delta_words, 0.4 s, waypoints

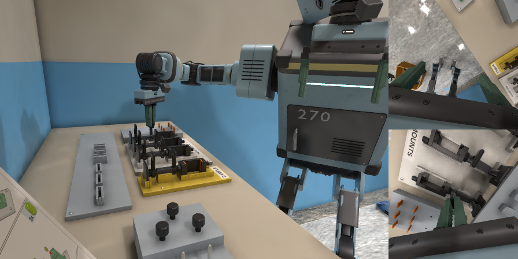R -153 215 858, 0 100 0, -49 0 -87, 6. L 271 51 463, 0 100 0, -87 0 49, 110. Base. Camera 300, 1 27 96, 100 -2 0

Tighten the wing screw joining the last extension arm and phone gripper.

R cw 52 close 6 L right 0
